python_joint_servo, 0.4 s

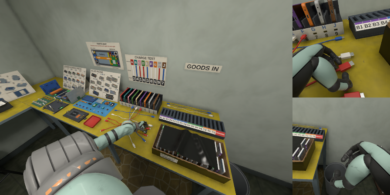R joints -6 51 12 129 91 -77 59, 376 -289 1015, 2 57 -82, 100 -4 0, 14, tips 14 21 91, 14 58 91, 6 37 62. L joints -12 39 -3 100 42 -38 66, 404 388 803, 34 -46 -82, -81 -59 0, 14, tips 14 -21 91, 14 -58 92, 5 -37 63. Torso joints 318. Base. Head 44 35. Camera 84 61 1462, 56 57 -60, 69 -72 -4
right.servo_j([-0.096, 0.885, 0.215, 2.247, 1.584, -1.352, 1.026])
right.gripper.move(0.014)
right.move_thumb(0.014, 0.021, 0.091)
right.move_index(0.014, 0.058, 0.091)
right.move_middle(0.006, 0.037, 0.062)
left.servo_j([-0.208, 0.679, -0.047, 1.749, 0.734, -0.664, 1.152])
left.gripper.move(0.014)
left.move_thumb(0.014, -0.021, 0.091)
left.move_index(0.014, -0.058, 0.092)
left.move_middle(0.005, -0.037, 0.063)
torso.move(0.318)
base.move(0.000, 0.000, 0.000)
head.move(0.761, 0.609)

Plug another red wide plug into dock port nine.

right.move_index(0.014, 0.058, 0.092)
left.servo_j([-0.205, 0.703, -0.071, 1.730, 0.762, -0.628, 1.117])
left.gripper.move(0.013)
left.move_index(0.015, -0.057, 0.092)
